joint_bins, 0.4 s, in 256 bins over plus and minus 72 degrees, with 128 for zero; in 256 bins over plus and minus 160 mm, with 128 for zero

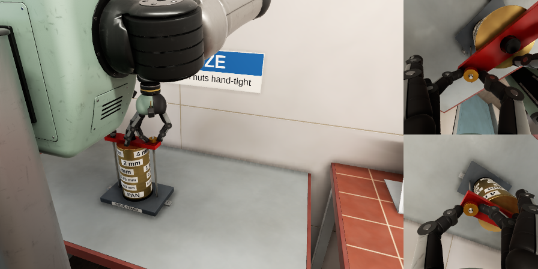R joints 102 15 -108 123 -70 2 74, 370 -29 257, -1 1 -100, -54 84 2, 25, tips 0 -22 145, 23 81 144, 0 21 147, -23 83 143. L joints 114 27 -125 133 -59 1 -126, 370 128 256, 0 0 -100, -72 -70 0, 26, tips 0 23 145, 23 -85 142, 0 -21 146, -23 -81 145. Torso joints 861. Base. Camera -329 -433 650, 85 29 -43, 33 -94 1

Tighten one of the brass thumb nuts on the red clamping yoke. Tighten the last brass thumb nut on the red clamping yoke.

129 127 127 128 129 128 109 61 128 127 128 128 141 121 128 129 128 128 140 121 127 128 130 128 126 128 149 60 128 128 128 128 118 121 128 126 128 128 116 120 128 128 128 128
